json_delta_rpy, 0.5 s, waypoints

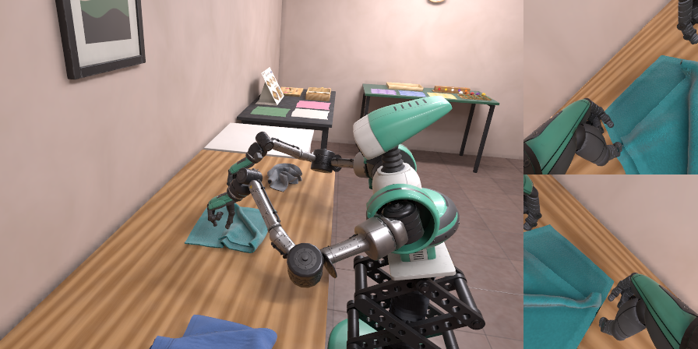R 648 -131 889, -6 0 -100, 99 15 -6, 19, tips 15 23 125, 16 71 125, 7 43 75, -10 40 66, -22 39 60. L 645 114 873, -1 1 -100, -99 12 1, 17, tips 15 -24 124, 15 -69 126, 6 -44 74, -10 -41 66, -21 -39 60. Base. Camera 298 1209 1540, 18 -90 -39, -98 -21 3

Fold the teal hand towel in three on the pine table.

{"right": {"position": {"x": 23.5, "y": -1.7, "z": 4.5}, "rotation": {"roll": 0.6, "pitch": -3.3, "yaw": -1.0}, "grip": 0.18, "thumb": {"thumb_x": 0.1, "thumb_y": 0.7, "thumb_z": 0.0}, "index": {"index_x": -0.5, "index_y": -1.8, "index_z": 0.0}, "middle": {"middle_x": 0.0, "middle_y": 0.5, "middle_z": 0.4}, "ring": {"ring_x": -0.2, "ring_y": 0.3, "ring_z": 0.7}, "little": {"little_x": 0.2, "little_y": 0.0, "little_z": -0.1}}, "left": {"position": {"x": 28.2, "y": 4.0, "z": 11.6}, "rotation": {"roll": 0.0, "pitch": 0.2, "yaw": -0.9}, "thumb": {"thumb_x": 0.1, "thumb_y": -0.1, "thumb_z": 0.2}, "index": {"index_x": -0.2, "index_y": 0.4, "index_z": 0.2}, "middle": {"middle_x": -0.4, "middle_y": 0.8, "middle_z": -0.5}, "ring": {"ring_x": 0.0, "ring_y": 0.0, "ring_z": -0.8}, "little": {"little_x": 0.2, "little_y": 0.0, "little_z": 0.1}}, "base": {"forward": 0.0, "left": -0.1, "turn_left": 0.0}}
